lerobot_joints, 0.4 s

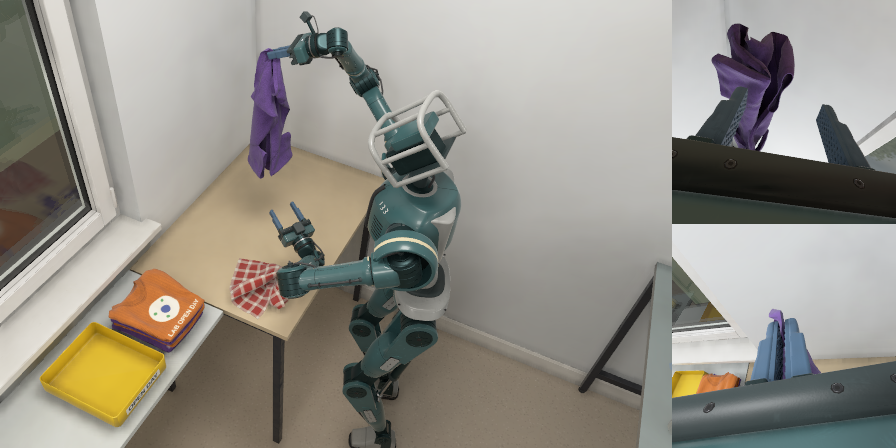R joints 125 47 -63 92 -116 97 45, 507 -287 709, 92 -11 -38, -14 -99 -4, 5. L joints 74 7 -126 95 -63 -74 -42, 443 -138 220, 62 -71 34, 76 65 0, 69. Torso joints 450. Base. Camera 191 1342 1649, 3 -71 -70, -99 -12 7
{"right_j1.pos": 125.1, "right_j2.pos": 46.8, "right_j3.pos": -63.4, "right_j4.pos": 92.4, "right_j5.pos": -116.3, "right_j6.pos": 96.6, "right_j7.pos": 44.9, "right_grip.pos": 4, "left_j1.pos": 73.7, "left_j2.pos": 7.0, "left_j3.pos": -126.5, "left_j4.pos": 95.3, "left_j5.pos": -63.1, "left_j6.pos": -73.7, "left_j7.pos": -42.3, "left_grip.pos": 63, "t1.pos": 450.3, "forward.pos": 0.0, "left.pos": 0.0, "turn_left.pos": 0.0}

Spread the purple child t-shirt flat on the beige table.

{"right_j1.pos": 125.1, "right_j2.pos": 46.9, "right_j3.pos": -63.3, "right_j4.pos": 92.6, "right_j5.pos": -116.3, "right_j6.pos": 96.6, "right_j7.pos": 44.9, "right_grip.pos": 6, "left_j1.pos": 72.8, "left_j2.pos": 1.5, "left_j3.pos": -125.3, "left_j4.pos": 80.8, "left_j5.pos": -67.1, "left_j6.pos": -69.6, "left_j7.pos": -31.9, "left_grip.pos": 51, "t1.pos": 450.7, "forward.pos": 0.0, "left.pos": 0.3, "turn_left.pos": 0.0}
